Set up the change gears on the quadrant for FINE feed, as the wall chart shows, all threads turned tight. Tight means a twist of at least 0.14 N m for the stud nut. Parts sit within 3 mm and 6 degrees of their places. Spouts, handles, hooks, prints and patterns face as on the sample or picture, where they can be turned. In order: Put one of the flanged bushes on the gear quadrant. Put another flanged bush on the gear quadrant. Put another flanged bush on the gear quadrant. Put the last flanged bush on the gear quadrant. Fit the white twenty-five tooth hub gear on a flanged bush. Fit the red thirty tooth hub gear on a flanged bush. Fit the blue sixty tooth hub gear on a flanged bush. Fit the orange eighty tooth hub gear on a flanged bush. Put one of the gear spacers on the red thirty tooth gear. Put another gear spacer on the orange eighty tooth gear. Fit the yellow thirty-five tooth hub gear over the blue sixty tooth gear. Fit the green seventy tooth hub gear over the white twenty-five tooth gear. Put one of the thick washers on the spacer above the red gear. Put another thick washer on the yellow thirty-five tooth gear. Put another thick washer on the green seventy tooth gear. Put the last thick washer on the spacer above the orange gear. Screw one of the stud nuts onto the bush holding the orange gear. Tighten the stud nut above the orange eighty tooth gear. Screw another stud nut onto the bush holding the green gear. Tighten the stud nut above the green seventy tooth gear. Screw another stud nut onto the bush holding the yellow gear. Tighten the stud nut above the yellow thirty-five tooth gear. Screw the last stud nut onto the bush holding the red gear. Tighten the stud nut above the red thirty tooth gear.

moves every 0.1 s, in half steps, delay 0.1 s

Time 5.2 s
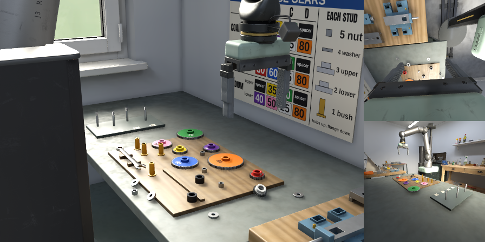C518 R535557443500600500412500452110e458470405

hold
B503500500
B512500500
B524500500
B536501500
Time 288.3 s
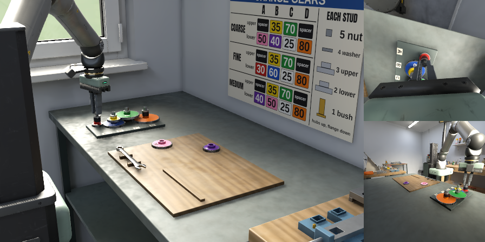C518 R427609610500600500442500581012e409504534

R500502500500598500500e478506505
R500502500500600500500
R500500500500600500500
R500500500500600500500
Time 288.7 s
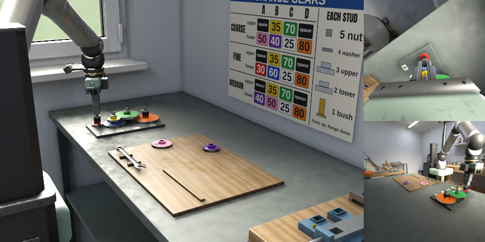C518 R427609610500600500515500599012e404505535

R500500500500600500500
R500500500499598498500
R500500500499600498500
R500500500500596500500
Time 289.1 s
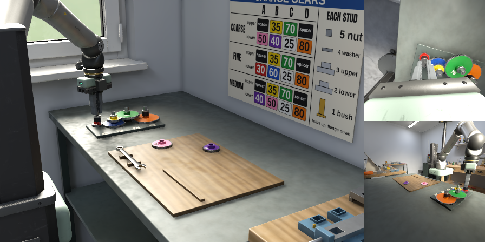C518 R427609610500600500579500561012e397507536

R500500500500578500500
R500500500500556500510
R500500500500530500509
hold
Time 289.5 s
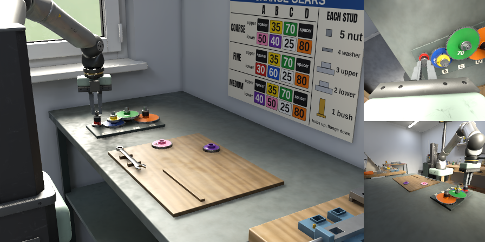C518 R427609610500600500599500513022e393509537

hold
R500500500500496500500
R500500500500478500500
R500500500500454500500
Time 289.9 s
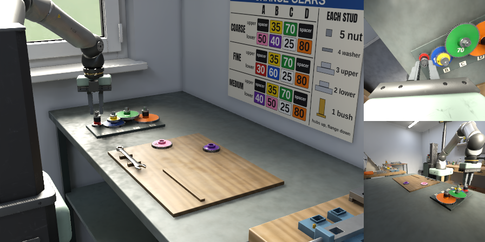C518 R427609610500600500599500515021e393509537

R500500500500426500500
R502500499500406500500
R500500500500398500500
R500500500500396500500
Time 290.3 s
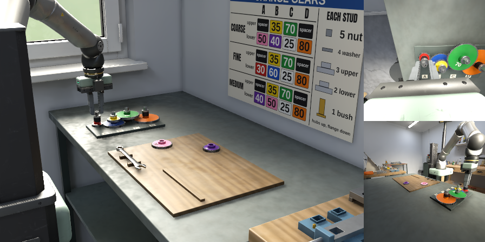C518 R427609610500600500573500568021e399507536

R500500500500394500500
R500500500500394500500
R500500500500396500500
R500500500498396501500e539494494
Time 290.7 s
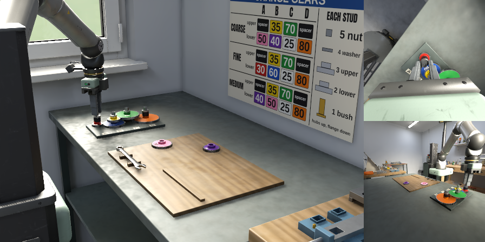C518 R427609610500600500501500600021e405505534

R500500500498396501500
R501500502501396502500
R500500500501394502500
R500500500500396500500
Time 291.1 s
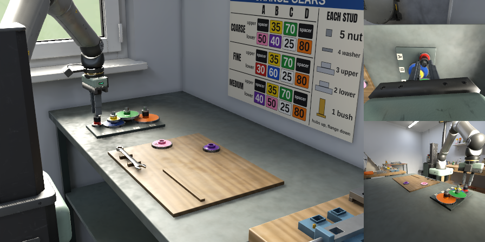C518 R427609610500600500429500570021e414504533

R500500500500396500500
R500500500500396500500
R502500499500396500500
R500502500500396500500
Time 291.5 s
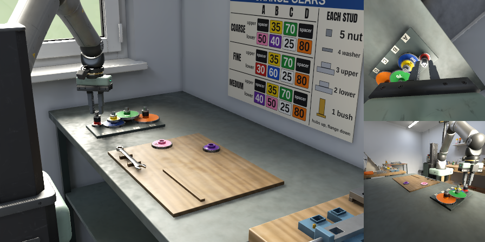C518 R427609610500600500400500497021e420504532

R500502500500394500500
R500500500500394500500
R500500500500396500500
R500500500500396500500
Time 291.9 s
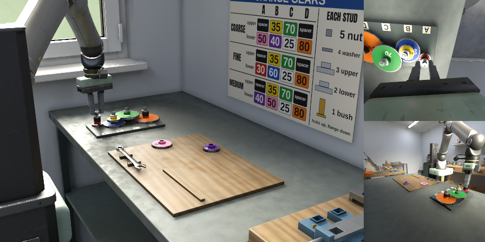C518 R427609610500600500433500426021e427505531

R500500500500396500500
R500500500500396500500
R500500500500396500500e538514497
R500500500500400500500
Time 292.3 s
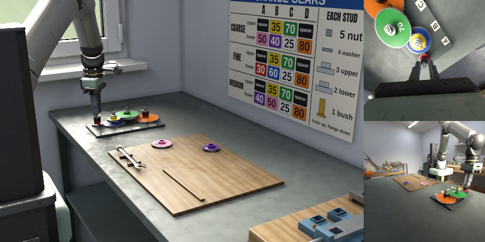C518 R427609610500600500507500400021e434507530

R500500500500418500500
R497500499500440500500
R500500500500468500500
hold
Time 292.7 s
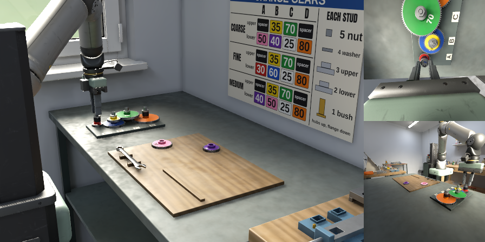C518 R427609610500600500559500419021e438509530

hold
hold
R500500500500500500479
hold
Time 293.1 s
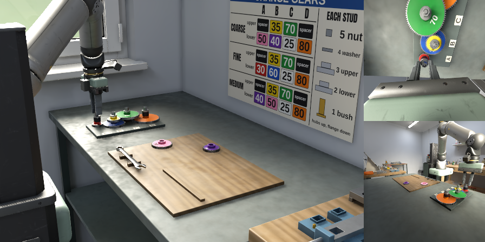C518 R427609610500600500560500420017e438509530

hold
hold
R500500500500504500500
R500500500500522500500
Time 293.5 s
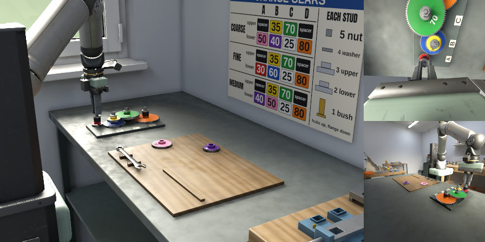C518 R427609610500600500559500419012e438509530

R500500500500546500500
R500500500500574500500
R500500500500594500500
R500500500500602500500
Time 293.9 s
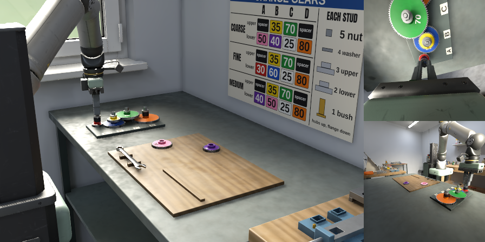C518 R427609610500600500510500401012e434507530

R500500500500606500500
R500500500500606500500
R500500500500604500500
R500500500500604500500
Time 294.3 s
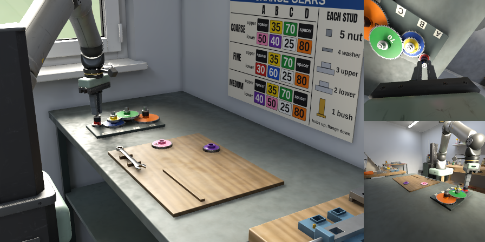C518 R427609610500600500435500424012e426505531

R500500500500604500500
R500500500500604500500e474498505
R501500502500604500500
R501500502500604500500
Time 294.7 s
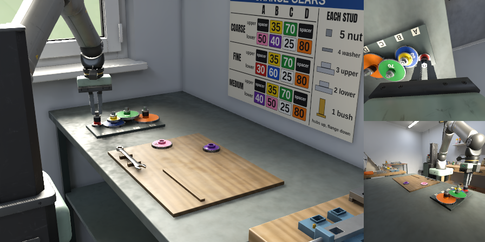C518 R427609610500600500400500494012e420504532

R501500502500606500500
R501500502500606500500
R501500502499604498500
R501500502499604498500
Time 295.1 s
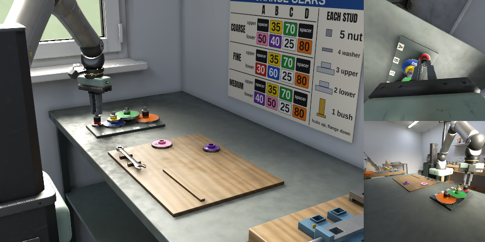C518 R427609610500600500426500568012e412504534

R501500502500604500500
R501500502500604500500
R501500502500604500500
R500500500499604498500
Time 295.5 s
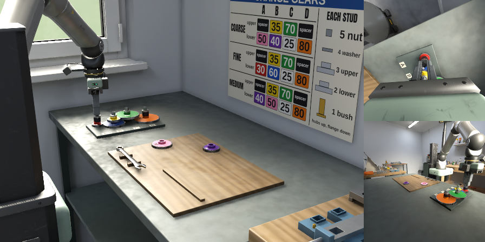C518 R427609610499600500498500600012e405505535

R500500500499604498500e474506505
R500500500499604498500
R500500500500606500500
R500500500500606500500
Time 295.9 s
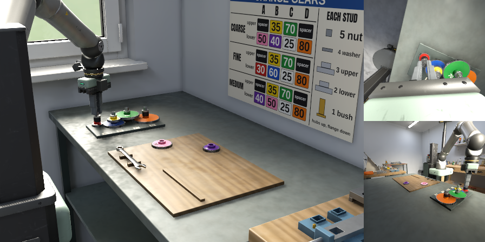C518 R427609610500600500571500571012e399507536

R500500500499600498500
R500500500499582498500
R500500500500558500510
R500500500500532500509
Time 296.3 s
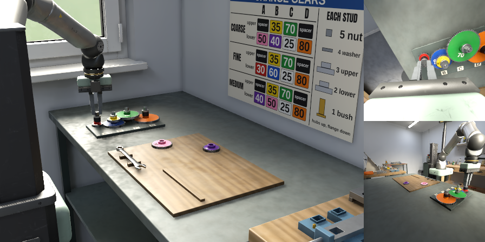C518 R427609610499600500599501516020e394509537

hold
hold
R500500500500496500500
R500500500500476500500
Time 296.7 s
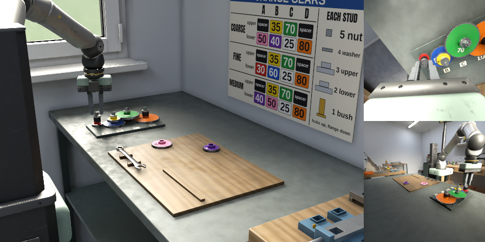C518 R427609610500600500599500512021e393509537

R500500500500452500500
R502500499500426500500
R500500500500406500500
R500500500500398500500
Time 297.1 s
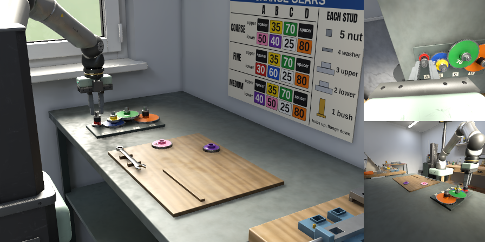C518 R427609610500600500579500561021e397507536

R500500500500396500500
R502500499501396502500
R500500500501396502500
R500500500500396500500
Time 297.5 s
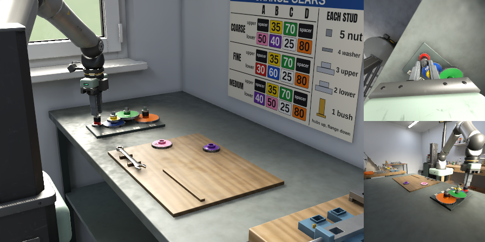C518 R427609610500600500511500599021e404505535

R500500500500396500500
R500500500500394500500
R500500500500394500500
R500500500500396500500
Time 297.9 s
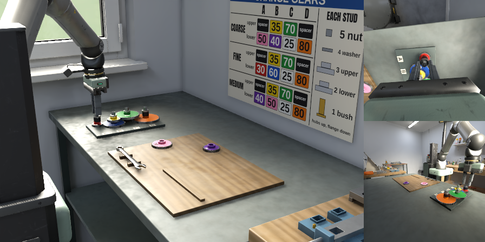C518 R427609610500600500436500577021e411504534

R502500499500396500500
R500500500498396501500e539500494
R500500500498396501500
R500500500500396500500
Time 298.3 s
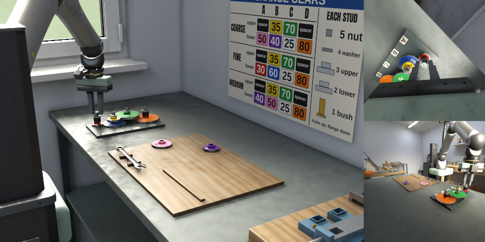C518 R427609610500600500400500507021e419504533

R497500499500396500500
R500500500500396500500
R502500499501396502500
R500500500500396500500
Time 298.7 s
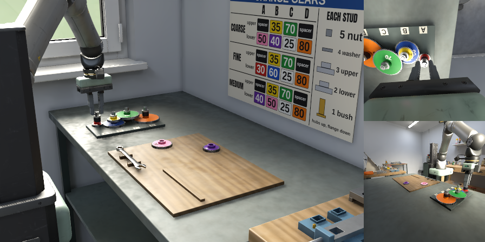C518 R427609610500600500426500433021e426505532

R500500500500394500500
R500500500500394500500
R502500499500396500500
R498502501500396500500
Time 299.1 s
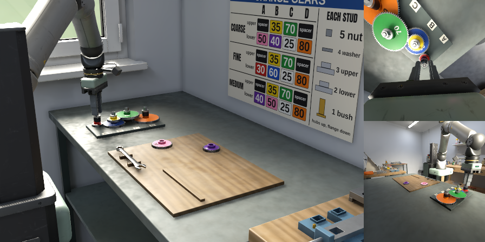C518 R427609610500600500497500400021e432506531

R498500501500400500500
R500500500500418500500e532514497
R500500500500440500500
R502500499500468500500
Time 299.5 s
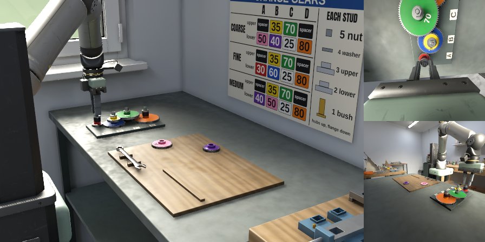C518 R427609610500600500556500417021e438509530

hold
hold
hold
R500500500500500500479
hold
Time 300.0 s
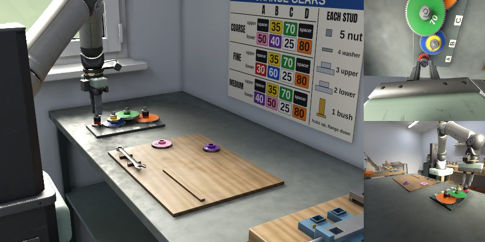C518 R427609610500600500560500420020e439509530

hold
R500500500
R500500500498514501500
R500500500500534500500
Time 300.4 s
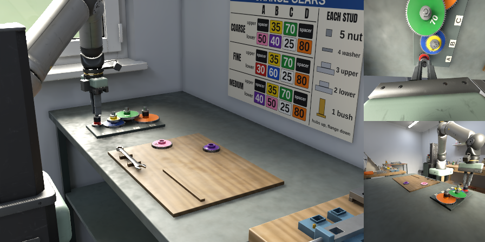C518 R427609610500600500559500419012e438509530

R500500500500560500500
R500500500500586500500
R500500500500600500500
R500500500500604500500
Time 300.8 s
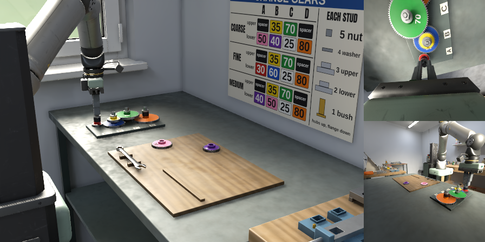C518 R427609610500600500510500400012e433507531

R500500500499604498500
R500500500499604498500
R500500500500604500500
R500500500500604500500
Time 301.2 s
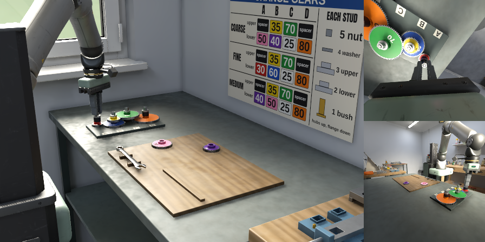C518 R427609610500600500435500424012e426505532

R500500500500604500500
R500500500499604498500
R500500500499604498500
R500500500500604500500
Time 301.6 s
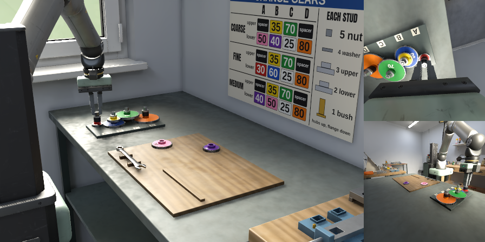C518 R427609610500600500400500494012e418504533

R501500502500604500500
R501500502500606500500e474502505
R501500502499604498500
R500500500499604498500
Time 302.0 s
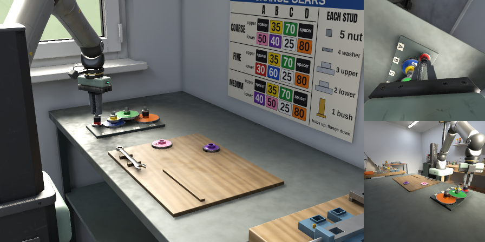C518 R427609610500600500426500568012e412504534

R500500500500606500500
R500500500500604500500
R500500500499604498500
R500500500499604498500
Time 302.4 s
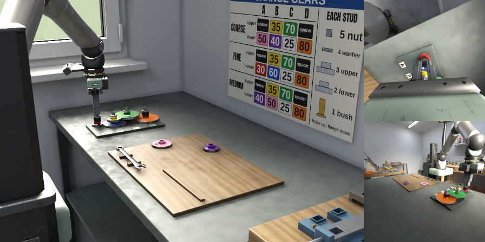C518 R427609610499600500498500600012e405505535

R500500500499604498500
R500500500500604500500
R500500500500604500500
R500500500499604498500
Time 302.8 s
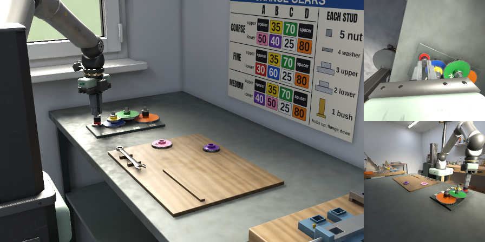C518 R427609610499600500570500571012e397507536

R500500500499594498500e478510505
R500500500500572500500
R500500500500544500510
R500500500500518500509
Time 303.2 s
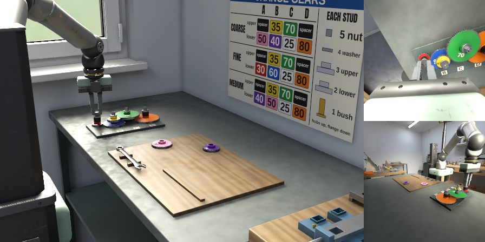C518 R427609610500600500599500516014e394509537

R500500500500504500500
hold
R500500500500488500500
R500500500500466500500
